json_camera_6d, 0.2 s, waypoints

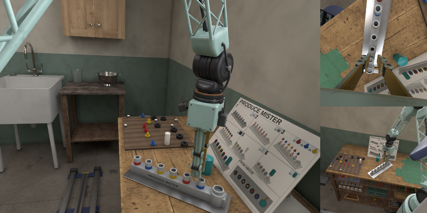R 127 204 695, -6 94 33, 45 -27 85, 29. Base. Camera 1374, 6 -94 -33
{"arm": {"position": [0.127, 0.204, 0.695], "rotation": [-0.892, -0.199, 0.407, 0.449, -0.266, 0.853], "gripper": 0.029}, "base": [0.000, 0.000, 0.000]}

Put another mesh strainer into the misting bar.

{"arm": {"position": [0.100, 0.188, 0.733], "rotation": [-0.892, -0.200, 0.405, 0.448, -0.265, 0.854], "gripper": 0.032}, "base": [0.000, 0.000, 0.000]}
